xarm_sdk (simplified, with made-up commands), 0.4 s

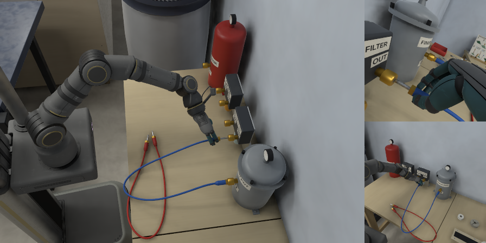R 611 -94 122, 39 -21 -89, -9 -98 19, 10, tips 14 27 104, 18 50 105, 3 51 106. Base. Camera 325 -666 1130, 16 55 -82, 97 -24 3
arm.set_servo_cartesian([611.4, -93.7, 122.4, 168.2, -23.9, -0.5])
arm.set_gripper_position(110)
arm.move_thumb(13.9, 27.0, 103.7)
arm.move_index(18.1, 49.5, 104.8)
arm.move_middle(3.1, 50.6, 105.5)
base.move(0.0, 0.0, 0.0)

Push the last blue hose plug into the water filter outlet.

arm.set_servo_cartesian([618.7, -94.4, 122.0, 168.2, -24.0, -0.4])
arm.set_gripper_position(0)
arm.move_thumb(14.8, 35.5, 101.1)
arm.move_index(17.7, 44.5, 103.1)
arm.move_middle(3.3, 47.2, 104.2)
base.move(0.1, 0.0, 0.0)
